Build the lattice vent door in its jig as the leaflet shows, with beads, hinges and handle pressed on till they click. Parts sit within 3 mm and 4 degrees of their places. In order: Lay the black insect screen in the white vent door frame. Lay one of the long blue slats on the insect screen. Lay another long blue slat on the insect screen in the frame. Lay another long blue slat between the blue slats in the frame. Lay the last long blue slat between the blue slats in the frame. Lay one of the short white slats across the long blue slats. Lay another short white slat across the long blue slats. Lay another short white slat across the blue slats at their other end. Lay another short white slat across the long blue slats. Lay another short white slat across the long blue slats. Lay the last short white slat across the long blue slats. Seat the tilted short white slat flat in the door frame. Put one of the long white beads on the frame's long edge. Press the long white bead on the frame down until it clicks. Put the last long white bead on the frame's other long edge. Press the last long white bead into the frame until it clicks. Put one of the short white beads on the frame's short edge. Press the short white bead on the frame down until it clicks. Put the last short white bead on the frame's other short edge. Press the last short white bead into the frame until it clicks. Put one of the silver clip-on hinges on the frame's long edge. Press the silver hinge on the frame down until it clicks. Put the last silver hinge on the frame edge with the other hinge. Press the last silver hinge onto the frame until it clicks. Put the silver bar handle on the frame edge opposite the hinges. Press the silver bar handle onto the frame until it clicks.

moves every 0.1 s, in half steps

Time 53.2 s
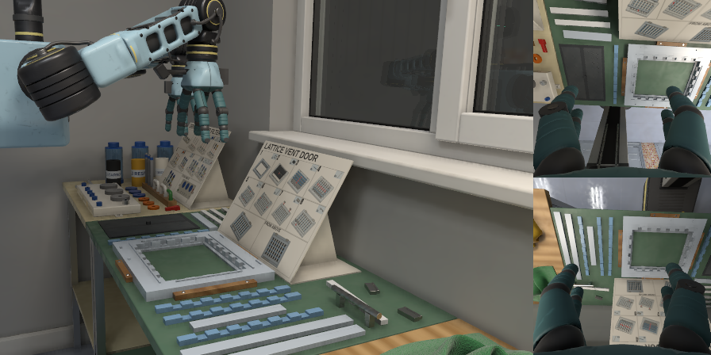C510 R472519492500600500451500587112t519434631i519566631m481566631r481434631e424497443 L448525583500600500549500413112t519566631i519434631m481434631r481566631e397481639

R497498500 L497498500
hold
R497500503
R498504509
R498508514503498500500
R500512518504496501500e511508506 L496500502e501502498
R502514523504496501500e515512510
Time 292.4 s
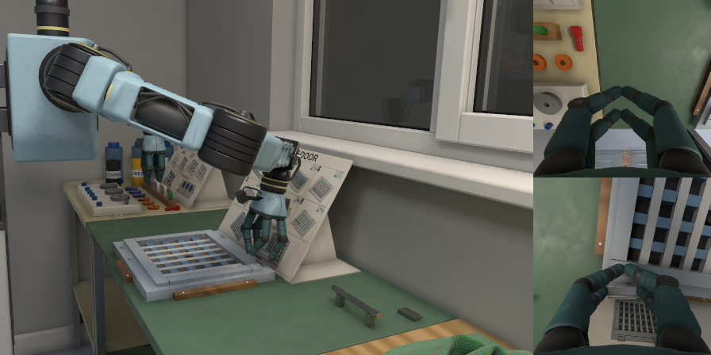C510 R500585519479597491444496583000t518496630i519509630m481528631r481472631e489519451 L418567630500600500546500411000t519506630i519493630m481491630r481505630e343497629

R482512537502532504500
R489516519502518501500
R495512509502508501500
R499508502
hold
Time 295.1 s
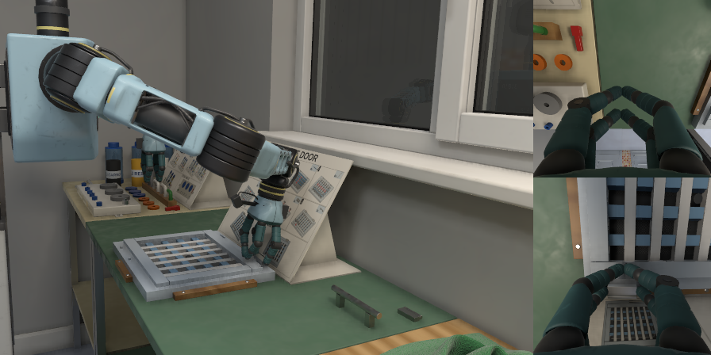C510 R498590523477597494454495589000t518496630i519509630m481528631r481472631e488522454 L418567630500600500546500411000t519506630i519493630m481492631r481505630e343497629

R496504499
R492502501498500499500
R492502504497500497500
R496502502494500495500
R501502498493500496500
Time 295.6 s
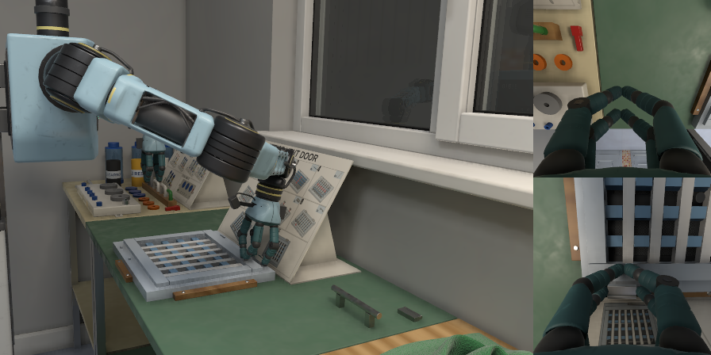C510 R498591523479597491454498589000t518496630i519509630m481528631r481472631e488522455 L418567630500600500546500411000t519506630i519493630m481492631r481505630e343497629

R501502498494500498500
hold
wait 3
R498500499
Rt500494501i500503500m500497499r500504499
Rt500480502i500516502m500502500r500499500
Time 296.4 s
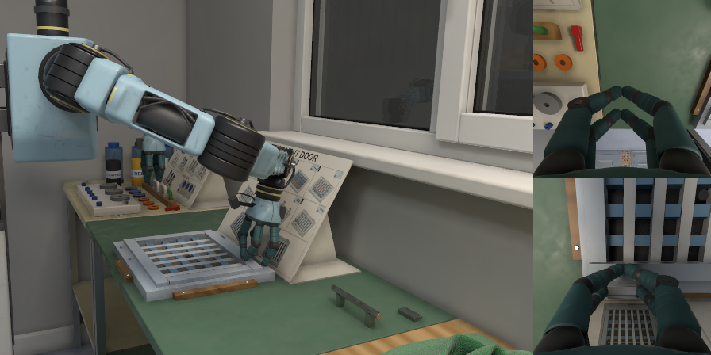C510 R498591523479597489454500589000t518496630i519509630m481528631r481472631e488522457 L418567630500600500546500411000t519506630i519493630m481492631r481505630e343497629

Rt500474501i500526501m500505500r500495500
Rt500474500m500506500r500494500
Lm500503498
Rt500493499m500502500
hold
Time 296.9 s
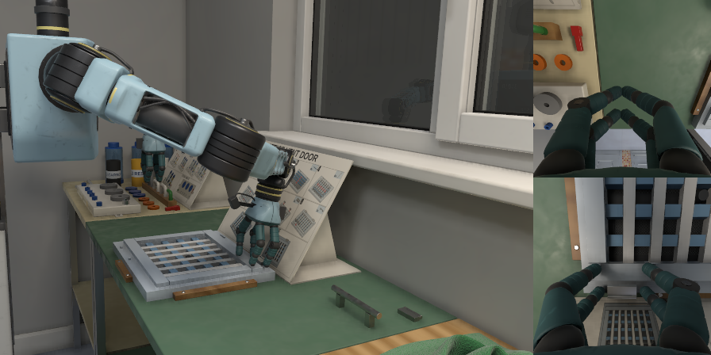C510 R498591523479597489454500589054t518465631i519535631m481534631r481466631e488522457 L418567630500600500546500411000t519506630i519493630m481491630r481505630e343497629

hold
R497490495t500501500i500499500
R494482495t500504500i500496500m500495500r500505500
R494482495t500512500i500488500m500488500r500512500
Rt500512500i500488500m500488500r500512500
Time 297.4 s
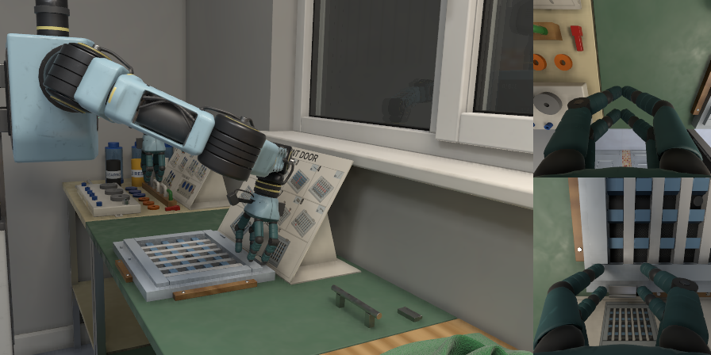C510 R497588523479597489454500589041t518472631i519529631m481528631r481472632e488521456 L418567630500600500546500411000t519506630i519493630m481491630r481504630e343497629

Rt500512500i500488500m500488500r500513500
Rt500511500i500487500m500489500r500511500
Rt500503499i500494498m500494498r500507498
Rt500503500i500496500m500497500r500504500 Li500504499
Rt500503499i500495498m500495498r500506498
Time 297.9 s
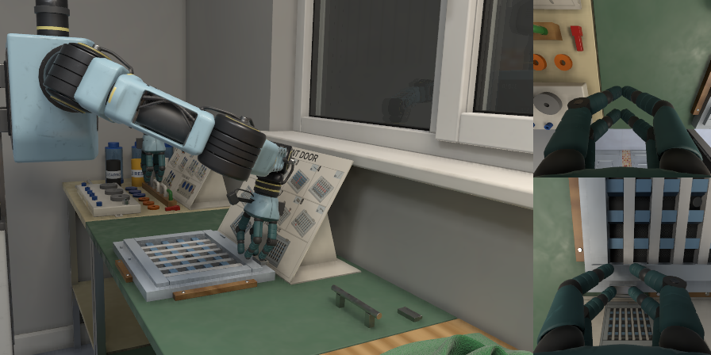C510 R497588523479597489454500589019t518482631i519517631m481516631r481484631e488521456 L418567630500600500546500411000t519506630i519493630m481491630r481504630e343497629

Rt500508498i500488496m500488496r500512496
Rt500501500i500499500m500499500r500501500
Rt500504499i500494498m500494498r500506498
Rt500499501i500502501m500502501r500498501
Rt500504499i500494498m500495498r500506498
R500506497t500498501i500504502m500505502r500494502
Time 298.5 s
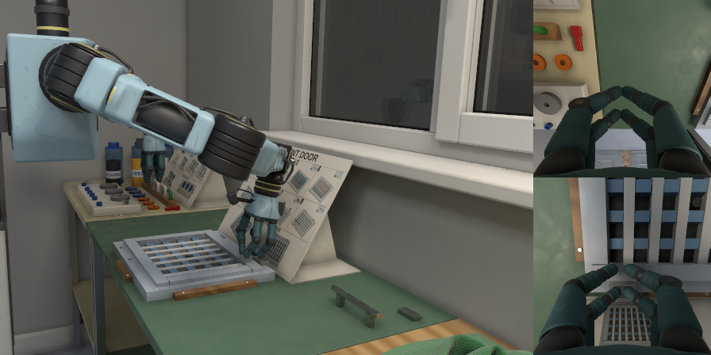C510 R497588523479597489454500589007t518488630i519510629m481510629r481491629e488521456 L418567630500600500546500411000t519506631i519493630m481491630r481504630e343497629

R500512497t500498501
R498516499
R500518497m500505502
R500522497m500506503r500494503
R500524497m500507503r500493503
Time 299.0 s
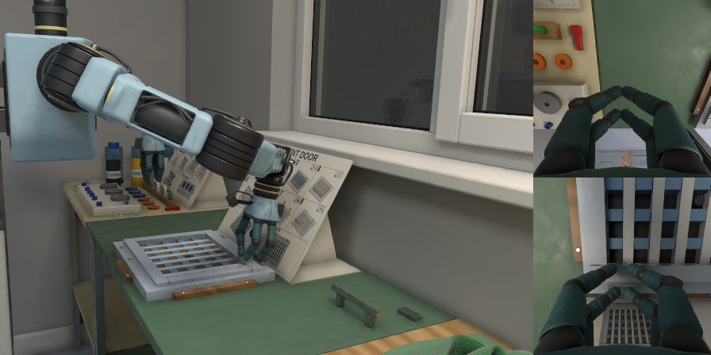C510 R497589523480597490454500589012t518486631i519514631m481510629r481490629e488522456 L417567630500600500546500411000t519506631i519493630m481491630r481504630e343496629

Rm500508504r500492504
Rm500510504r500491504
Rm500511505r500491505
Rm500512505r500490505
Rm500513505r500489505
Rm500514506r500488506
R501510496m500516506
R501498496m500517506r500487506
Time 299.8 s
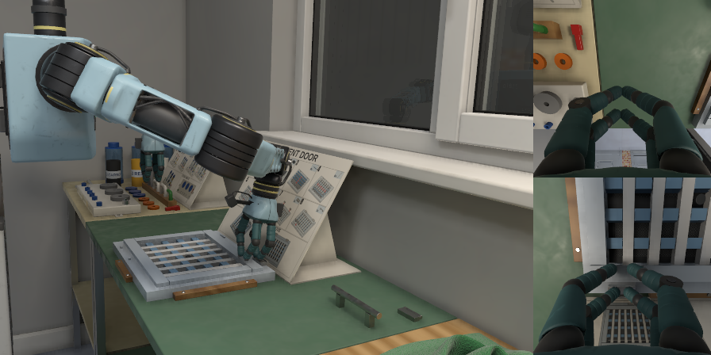C510 R497589523481598490454500589012t518486631i519514631m481510629r481490630e488522456 L417567630500600500546500411000t519506631i519493630m481491630r481504630e343497629

R501488496r500485505
R499480494m500516504r500485504 Li500503499
R503482484501500498500
R507488470502500494500t500495500i500505500m500501498r500499498e501484467
R521494437507500488500t500483500i500517500m500507497r500492497e495478434
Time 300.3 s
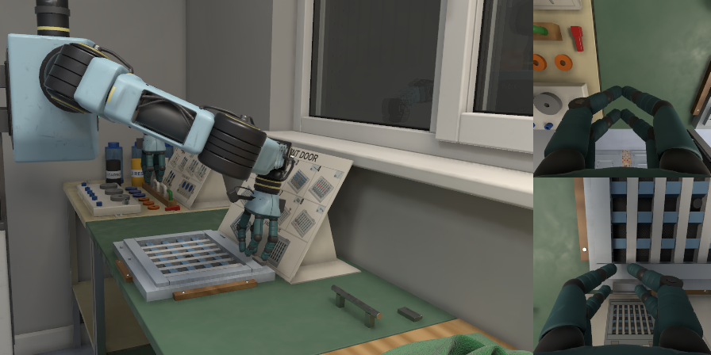C510 R498586521481598490454500589014t518485631i519515631m481526634r481475634e489520453 L418567630500600500546500411000t519506631i519493631m481491630r481504630e343497629

R535498407511500481500t500481500i500519500m500508497r500490497
R553498380515498476500r500491498
R566498368516498472500
R580496366516498469500
R590496372517498467500
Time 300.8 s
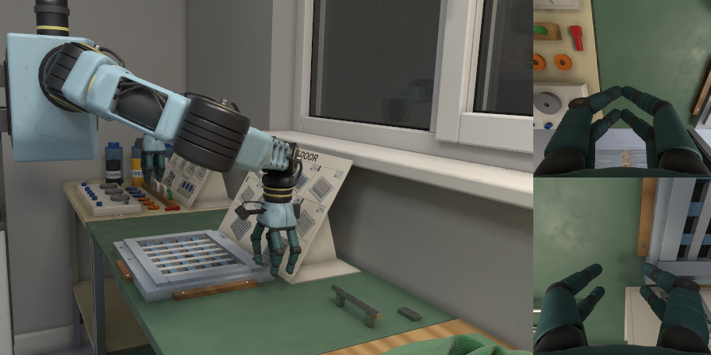C510 R511586496500600501453499588051t518466631i519533631m481534631r481466631e482513427 L418567629500600500546500411000t519506631i519493631m481491630r481504630e343496629

R603494383517498467500
R614496394517498467500
R625496409517500467500
R635496425518500466500
R641496443517498464500
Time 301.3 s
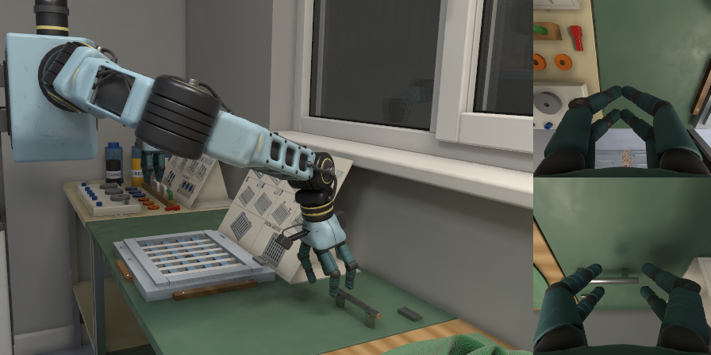C510 R538585473525596515451498587052t518466631i519534631m481534631r481466631e473507414 L418567630500600500546500411000t519506631i519493631m481491630r481504630e343496629

R643496460515498466500
R627496476514500470500
R605496489512500473500e529516537
R575498497508500481500e523512532
R548498501506502487500
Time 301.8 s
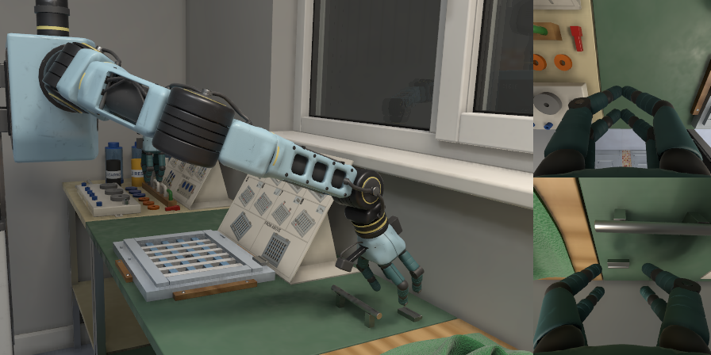C510 R566584468543586525450500587052t518466631i519534631m481534631r481466631e478510420 L418567630500600500546500411000t519506631i519493631m481491630r481504630e343497629

R526500503504502493500
R512502505
R505504504
Li500504498
hold
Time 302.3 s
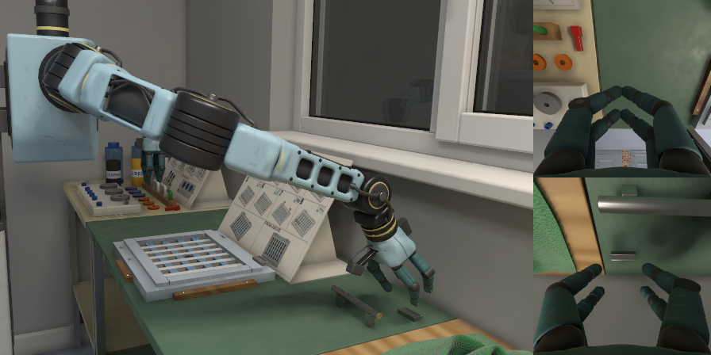C510 R570585468546585526450500587052t518466631i519534631m481534631r481466631e479512423 L418567630500600500546500411000t519506631i519493631m481491630r481504630e343497629

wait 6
R496498502 Li500503499
hold
hold
hold
R508516506
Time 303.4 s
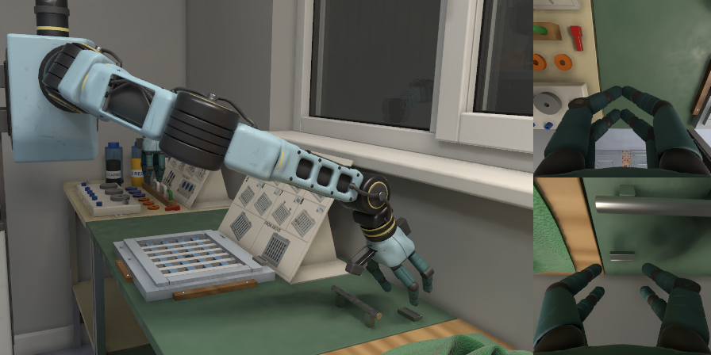C510 R569585469546585526451500587052t518466631i519534631m481534631r481466631e479512423 L418567630500600500546500411000t519506631i519493631m481491630r481504630e343497629

R517532514500502500500
R523544516
R524544515
R518536513
R512526507
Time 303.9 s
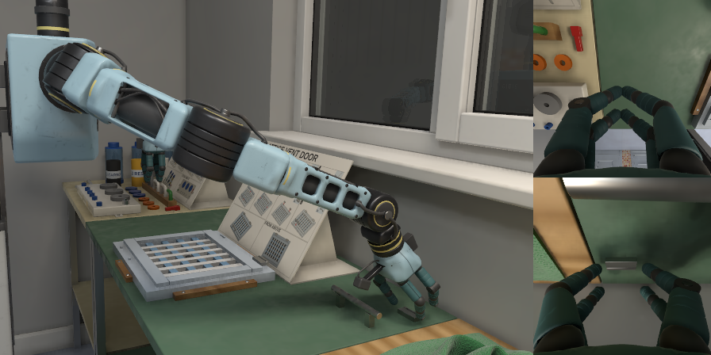C510 R574594472546585526451499587052t518466631i519534631m481534631r481466631e483518431 L418567630500600500546500411000t519506631i519493631m481491630r481504630e343497629

R505514504
R502506501
hold
hold
hold
Rt500505501i500495501m500495500r500505500
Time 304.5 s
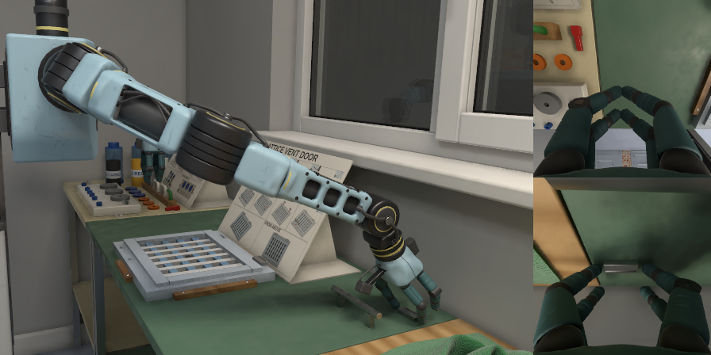C510 R575595472546585526451500587052t518466631i519534631m481534631r481466631e483519434 L418567630500600500546500411000t519506631i519493631m481491630r481504630e343497629

Rt500505500i500495500
Rm500495500r500505500
Rt500505500i500495500m500495500r500505500
Rt500505500i500495500m500494500r500505500
Rm500494500r500505500
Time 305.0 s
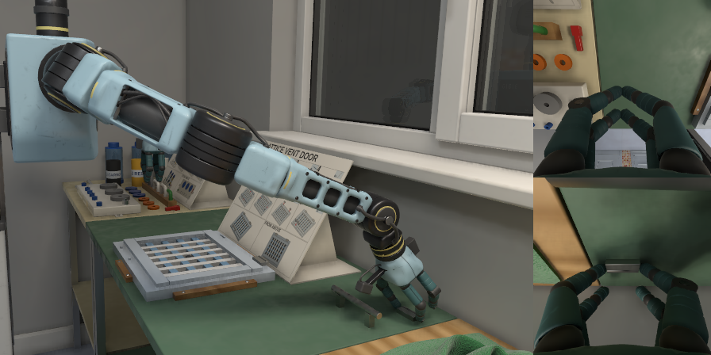C510 R575595473546585526451500587042t518472631i519530631m481526631r481473631e483519434 L418567630500600500546500411000t519506631i519493631m481491630r481504630e343497629

Rt501500500i500499500m500494500r500505500
Rm500494500r500505500
Rm500494500r500505500
Rm500494500r500505500
Rm500494500r500505500
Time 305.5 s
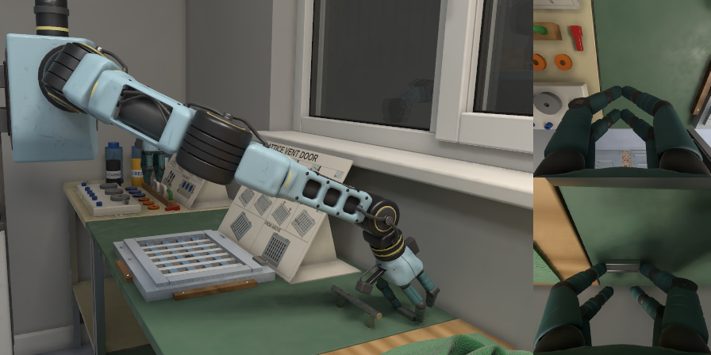C510 R575595473546585526451500587042t519472631i519530631m481519631r481480631e483519434 L418567630500600500546500411000t519506631i519493631m481491630r481504630e343497629

Rm500494500r500505500
Rm500494500r500505500
Rm500494500r500505500
Rm500494500r500505500
Rm500494500r500505500
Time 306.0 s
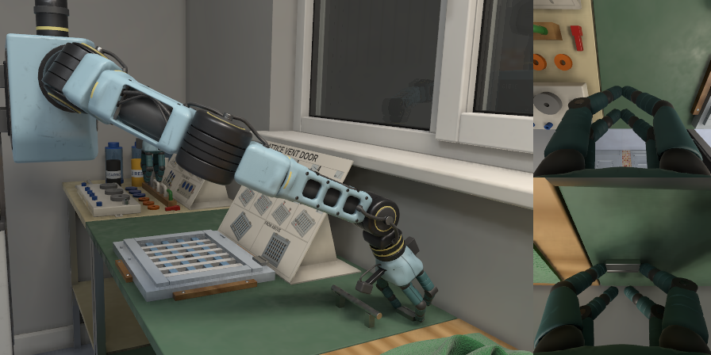C510 R575595473546585526451500587042t519472631i519530631m481510631r481487631e483519434 L418567630500600500546500411000t519506631i519493631m481491630r481504630e343497629

Rm500494500r500505500
Rr500505500
Rr500505500
hold
Rt500504499i500494499m500494497r500505497
Rt500505499i500492499m500492496r500506497
Rm500491496
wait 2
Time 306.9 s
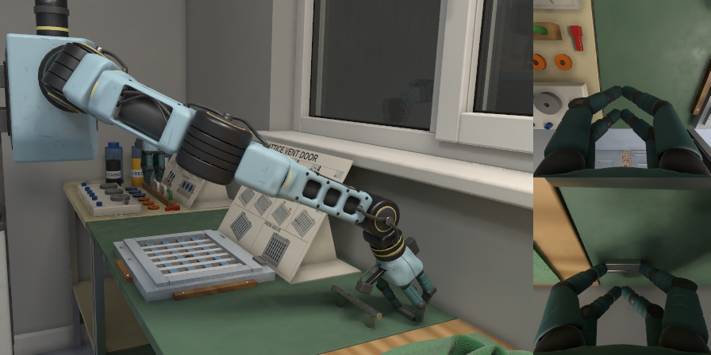C510 R575595473546585526451500587040t519473631i519530631m481505631r481492631e483519434 L418567630500600500546500411000t519506631i519493631m481491630r481504630e343497629

R491490495
R481474489
R461454488t500503500i500494499m500494497r500505498
R435442490i500495499m500495498r500504498
R397434502i500494499m500494498r500505498
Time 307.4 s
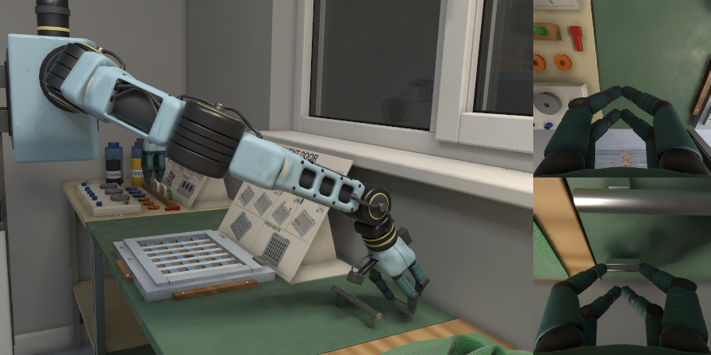C510 R569589471547585526452500588040t519473631i519529631m481504631r481492631e480514424 L418567629500600500546500411000t519506631i519493631m481491630r481504630e343497629

R365434515502500501500t500504499m500493497r500506497
R349450538t500505499i500493499r500507497
R348470561503500503500
R358488583
R367496595503500503500
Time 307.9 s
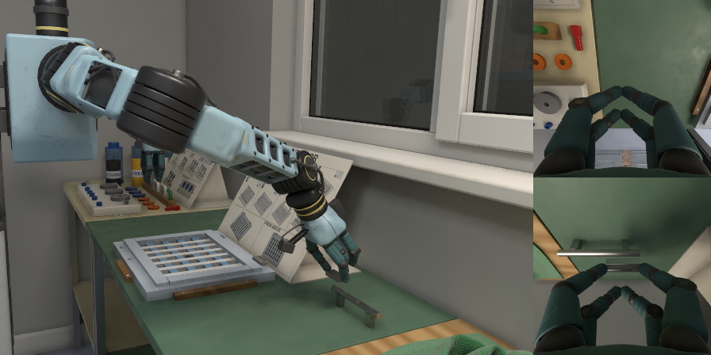C510 R538579480547584526452500588040t519473631i519529631m481504631r481492631e469504409 L418567629500600500546500411000t519506631i519493631m481491630r481504630e343497629

R375498607503500503500
R381498615503500503500
R389498621e544546557 Lt500497499
R396498625503500503500t500504499i500494499m500494497r500506498
R404498628t500503499r500505498
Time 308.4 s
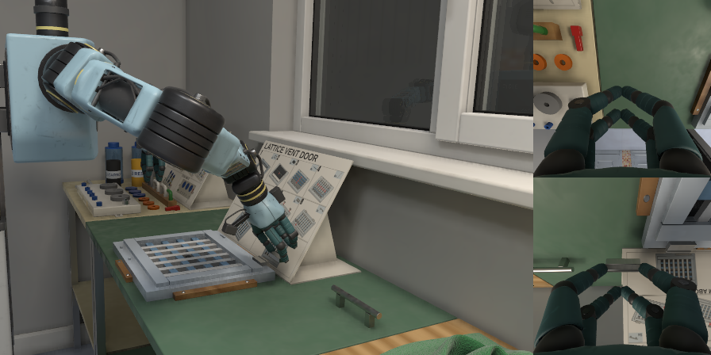C510 R514579503546585527453498588040t519473631i519529631m481504631r481492631e475513418 L418567630500600500546500411000t519506630i519493631m481491630r481504630e343497629

R408498632503502503500 Lt500498499
R412498635
R416498638
R421498639502500501500
R425498640e506546656
